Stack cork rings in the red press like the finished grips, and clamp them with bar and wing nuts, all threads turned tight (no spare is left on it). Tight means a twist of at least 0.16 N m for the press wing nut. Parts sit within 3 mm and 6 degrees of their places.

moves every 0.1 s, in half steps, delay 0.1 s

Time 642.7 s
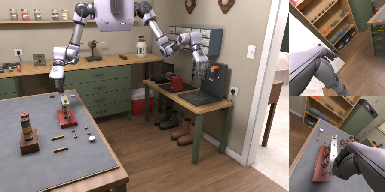C521 R380603542501600500489501401005t515535624i521552624m505559625r489540563l473538557e373576644 L579582553500600500479500598096t515512623i526395624m505394625r484394622l460398603e543560647

R497500494500604502500l500500498
R497500494500604502500i500496499r500500497l500500498
R496500496500602504500r500501497l500500498
R496500496502602502500l500501498
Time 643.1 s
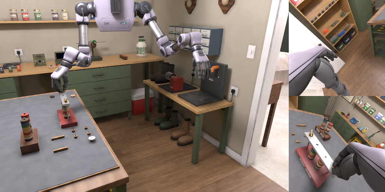C521 R379603541501600499422500437005t515535624i521551624m505558625r489540559l473538555e394576636 L579582553500600500479500598096t515512623i526395624m505394625r484394622l460398603e543560647

R496502496502596502500r500501498l500501498
R496500498502560502500
R498500500502524502500r500501498l500501498
hold
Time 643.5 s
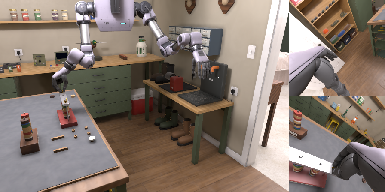C521 R379603541500600500402500478005t514535624i521551624m505558625r488542557l473539552e399573626 L579582553500600500479500598096t515512623i526395624m505394625r484394622l460398603e543560647

hold
R500498500500480500500t501510497i500498499m500496498r500501500
R500494500500456500500t500503499i500499499m500499499r500500501
R502486500500426500500t500499500i500501500m500501500
